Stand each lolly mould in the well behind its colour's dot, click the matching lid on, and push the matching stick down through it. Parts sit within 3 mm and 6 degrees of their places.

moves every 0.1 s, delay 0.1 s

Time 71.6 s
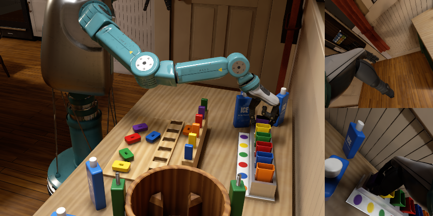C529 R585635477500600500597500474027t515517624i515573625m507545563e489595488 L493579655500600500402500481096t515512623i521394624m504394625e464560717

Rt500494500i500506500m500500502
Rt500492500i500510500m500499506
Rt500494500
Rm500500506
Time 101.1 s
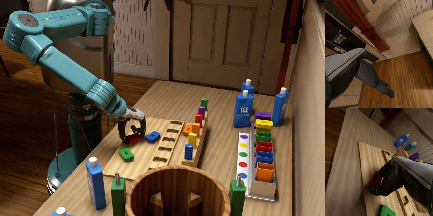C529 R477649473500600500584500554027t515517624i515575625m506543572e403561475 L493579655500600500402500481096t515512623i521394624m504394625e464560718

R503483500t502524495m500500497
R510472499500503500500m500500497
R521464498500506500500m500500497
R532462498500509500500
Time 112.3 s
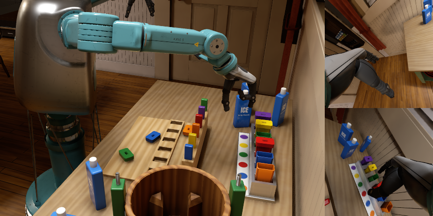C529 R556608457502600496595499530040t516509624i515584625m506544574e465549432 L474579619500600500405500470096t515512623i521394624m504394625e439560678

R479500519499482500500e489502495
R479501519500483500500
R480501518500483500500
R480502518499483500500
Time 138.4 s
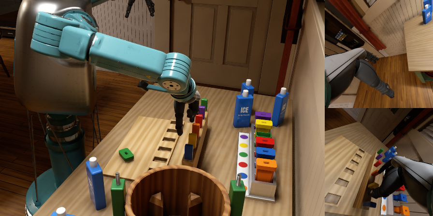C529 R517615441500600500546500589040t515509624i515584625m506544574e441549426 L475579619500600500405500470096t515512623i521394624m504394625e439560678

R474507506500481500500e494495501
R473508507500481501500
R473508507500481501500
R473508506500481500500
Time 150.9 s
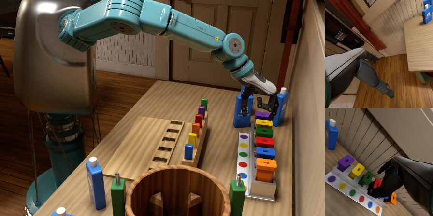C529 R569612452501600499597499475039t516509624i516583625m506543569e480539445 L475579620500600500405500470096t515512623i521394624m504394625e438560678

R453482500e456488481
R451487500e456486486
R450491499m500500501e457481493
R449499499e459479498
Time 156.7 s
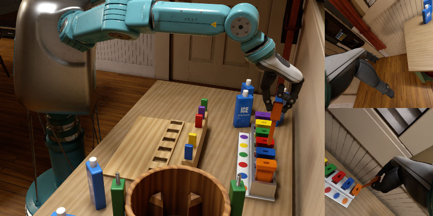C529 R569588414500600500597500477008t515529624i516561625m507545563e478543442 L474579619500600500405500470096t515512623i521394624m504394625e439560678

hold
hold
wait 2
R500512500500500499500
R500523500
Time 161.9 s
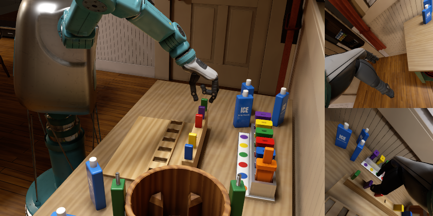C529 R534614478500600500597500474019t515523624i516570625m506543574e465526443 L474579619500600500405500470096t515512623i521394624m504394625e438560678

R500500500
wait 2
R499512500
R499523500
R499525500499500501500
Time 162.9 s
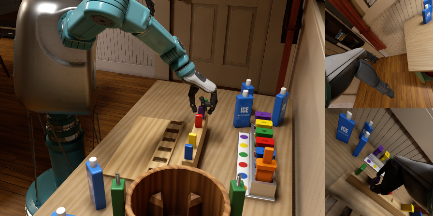C529 R534625478499600499597500474019t515523624i516570625m506543574e470534441 L475579619500600500405500470096t515512623i521394624m504394625e439560678

hold
hold
Rt500502500i499498500
Rt500504500i499496500
Rt500504500i500495500
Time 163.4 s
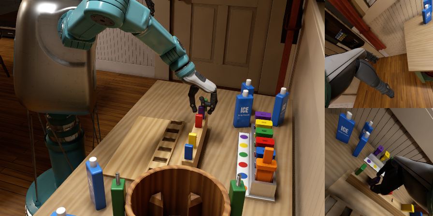C529 R534625478500600499597500474019t515523624i515570625m506543574e470534441 L475579619500600500405500470096t515512623i521394624m504394625e439560678

Rt500504500i500495500
Rt500504500i500495500
Ri500495500
Rt500504500i501495500
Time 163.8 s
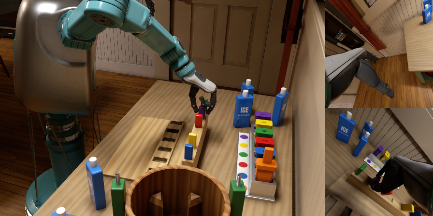C529 R534625478500600499597500474012t515528624i515565626m506543574e470534441 L475579619500600500405500470096t515512623i521394624m504394625e438560678

Rt500499500
Rt500504499i500495498
Rt501509498i501491497m500500497
R500498500t501515496i501488496
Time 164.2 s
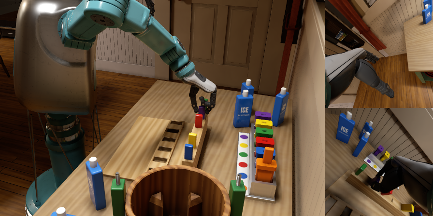C529 R534625478500600499597500474010t515527624i516562626m506543574e470534441 L475579619500600500405500470096t515512623i521394624m504394625e438560678

R500489500m500500497
R500479500t501514496i502488496m500500497
R500471500m500500497e486476508
R500466500m500500497e484473511
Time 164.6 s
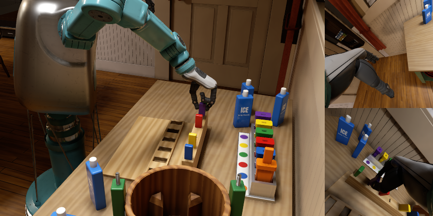C529 R534620478500600500597500474008t515529624i515561625m506544571e468531442 L475579619500600500405500470096t515512623i521394624m504394625e439560678

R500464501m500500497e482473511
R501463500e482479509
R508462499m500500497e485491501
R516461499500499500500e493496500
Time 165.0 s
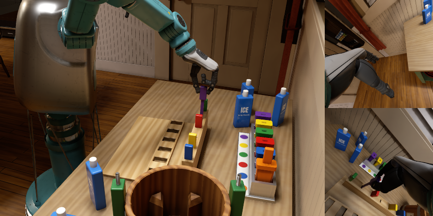C529 R534605478500600500597500474008t515530624i515561625m506544567e460520446 L474579620500600500405500470096t515512623i521394624m504394625e439560678

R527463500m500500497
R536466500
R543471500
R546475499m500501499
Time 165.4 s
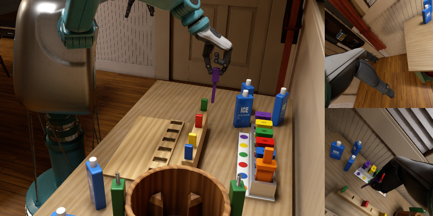C529 R545589478500600500597500475008t515530624i515561625m506544564e461518448 L474579619500600500405500470096t515512623i521394624m504394625e438560678

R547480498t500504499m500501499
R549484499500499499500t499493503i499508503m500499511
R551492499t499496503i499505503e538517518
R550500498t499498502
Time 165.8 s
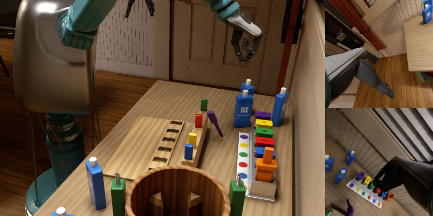C529 R565580478499600500597501476000t516539622i517553623m506544565e475520456 L474579619500600500405500470096t515512623i521394624m504394625e438560678

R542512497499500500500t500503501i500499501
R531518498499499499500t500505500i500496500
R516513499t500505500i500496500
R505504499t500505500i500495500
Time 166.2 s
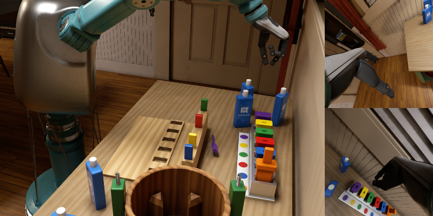C529 R583583478498600499597502477000t515538624i516556625m506543574e489529464 L475579620500600500405500470096t515512623i521394624m504394625e439560678

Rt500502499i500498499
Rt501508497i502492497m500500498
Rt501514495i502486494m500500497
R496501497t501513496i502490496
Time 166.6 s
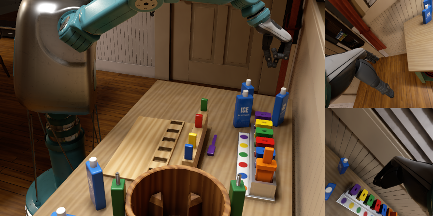C529 R584584477499600499597500477000t515540624i517551625m506543574e490529465 L474579620500600500405500470096t515512623i521394624m504394625e438560678

R487503489t501501499i500503500m500500499
R476505480t501488500i499517501m500500502
R466507471t500482500i498524502m500500503
R460508466500501500500t500484500
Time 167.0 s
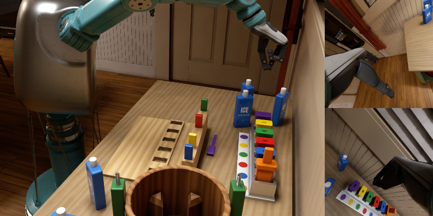C529 R579586473500600499597500477000t515538624i517552626m506543572e485528459 L475579620500600500405500470096t515512623i521394624m504394625e438560678

R457509465i499511499
R456509465500501501500e458514462
R457510465e457516466
R457510465e457511474
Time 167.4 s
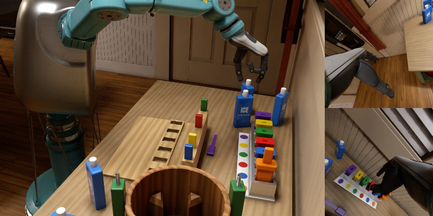C529 R561589458501600499597499476020t515522624i515572626m506543574e468532441 L475579619500600500405500470096t515512623i521394624m504394625e438560678

R457511465500501501500t500501500e456504482
R457513465i500499500e455497489
R457514464e457493495
R458516464500501501500e459492499
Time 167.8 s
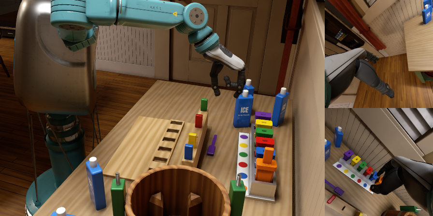C529 R543594444501600500597499475020t515522624i515572625m506543574e449535432 L475579620500600500405500470096t515512623i521394624m504394625e438560678

R459520466
R463525469500501501500
R469530474
R478530481
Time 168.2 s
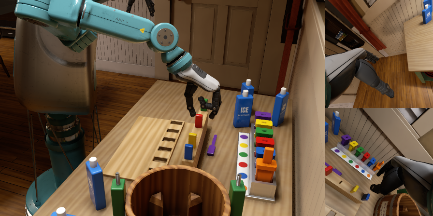C529 R526603430500600500597500475019t515523624i515571625m506543574e433533432 L474579620500600500405500470096t515512623i521394624m504394625e439560678

R488524490
R495516496
R499509499
R500504500
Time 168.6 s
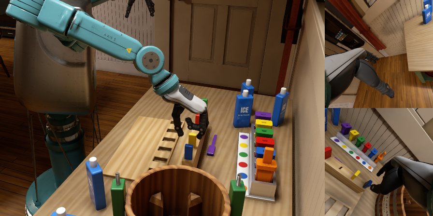C529 R520613424500600500597500475019t515523624i515571625m506543574e431534432 L475579619500600500405500470096t515512623i521394624m504394625e439560678

hold
hold
hold
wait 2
Re498503498
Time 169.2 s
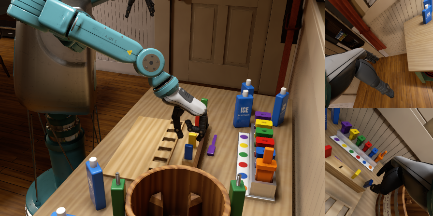C529 R520614424500600500597500474019t515523624i515571625m506543574e431534431 L475579619500600500405500470096t515512623i521394624m504394625e439560678

Re494513494
Re490521491
Re490524491
Re491524492
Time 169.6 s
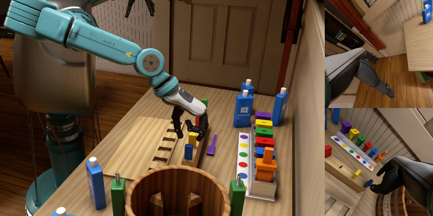C529 R520614424500600500597500474019t515523624i515571625m506543574e429539429 L475579619500600500405500470096t515512623i521394624m504394625e438560678

Re493524493
Re494524494
Re495525495
Re495524496
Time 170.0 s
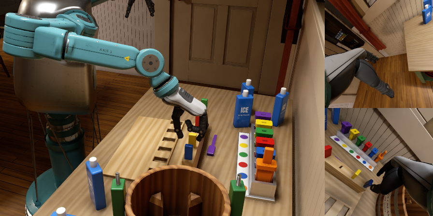C529 R520614424500600500597500474019t515523624i515571625m506543574e425549426 L474579619500600500405500470096t515512623i521394624m504394625e438560678

Re496524496
Re498524497
Re499521498
hold
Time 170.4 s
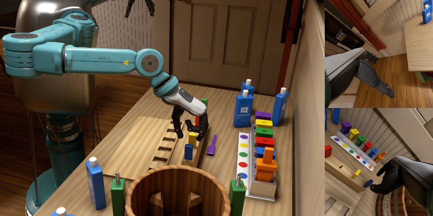C529 R520614424500600500597500474019t515523624i515571625m506543574e424560424 L474579619500600500405500470096t515512623i521394624m504394625e438560678

hold
hold
R501508500
R502516500
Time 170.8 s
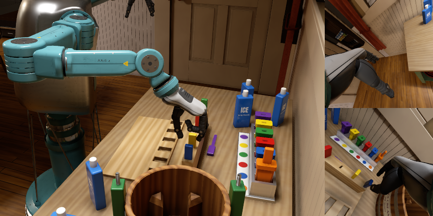C529 R520614424500600500597500474019t515523624i515571625m506543574e424563424 L474579620500600500405500470096t515512623i521394624m504394625e439560678

R502520500500499500500
R501519500
R500516500
R500512500
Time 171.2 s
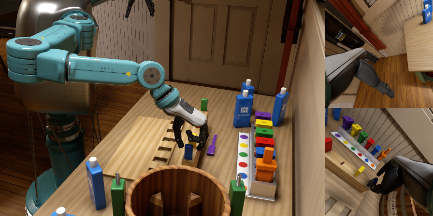C529 R520623424500600500597500475019t515523624i515571625m506543574e425563424 L475579619500600500405500470096t515512623i521394624m504394625e439560678

hold
R500502500
hold
hold
Rt500502500i500497500
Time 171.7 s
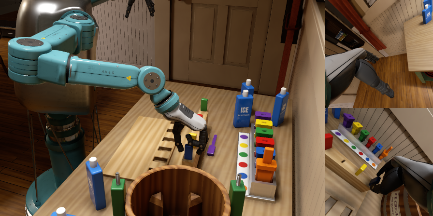C529 R520625424500600500597500475019t515523624i515571625m506543574e425563424 L475579619500600500405500470096t515512623i521394624m504394625e439560678

Rt500505500i500495500
hold
Rt500504500i500495500
Rt500504500i500495500
Rt500499500i500495500
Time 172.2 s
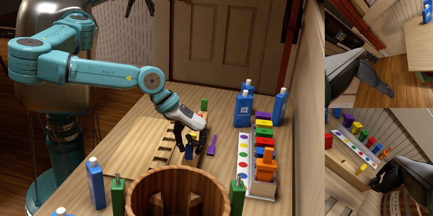C529 R520625424500600500597500475013t515527624i516566625m506543574e425563424 L475579619500600500405500470096t515512623i521394624m504394625e439560678

Ri500495500
Ri500495500
Rt500502500i500499500
Rt501508498i501495498m500500499
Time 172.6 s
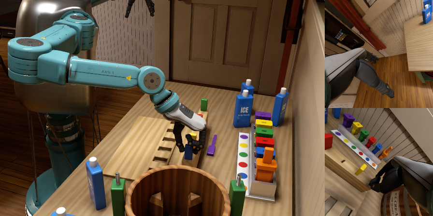C529 R520625424500600500597500475011t515526625i516561626m506543574e425563424 L475579619500600500405500470096t515512623i521394624m504394625e439560678

Rt501513497i501491497m500500497
Rt501515496i502488495
R500498501t501513497i502488496m500500497
R500489501t501513497i502487496m500500497e498502500
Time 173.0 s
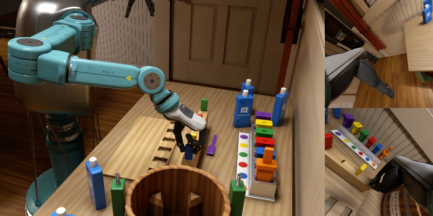C529 R520625424500600500597500475008t515528624i516560625m507543572e425563424 L475579619500600500405500470096t515512623i521394624m504394625e439560678

R500479500m500500497e496501500
R500470500m500500497e497500500
R500466500
R500464500m500500497
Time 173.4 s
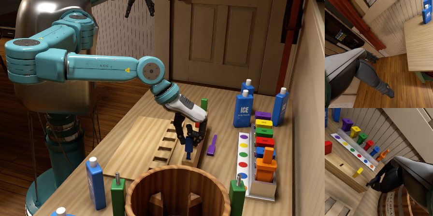C529 R520617424500600500597500475008t515528624i516560625m507544569e424563424 L474579619500600500405500470096t515512623i521394624m504394625e438560678

R502463500
R510461500
R520460501m500500497
R530462501
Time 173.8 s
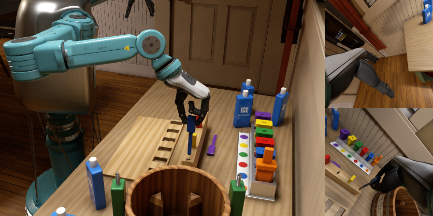C529 R522601424500600500597500475008t515528624i516560625m507544566e426562424 L474579619500600500405500470096t515512623i521394624m504394625e438560678

R538466502
R543471502m500501498
R546475502
R548479502
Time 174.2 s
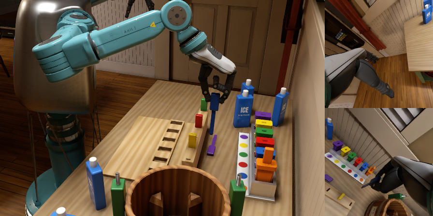C529 R537586425499600500597501475009t515528624i516560625m507544563e446562424 L474579619500600500405500470096t515512623i521394624m504394625e438560678

R549485502
R551492502499499499500
R550500502
R543511501
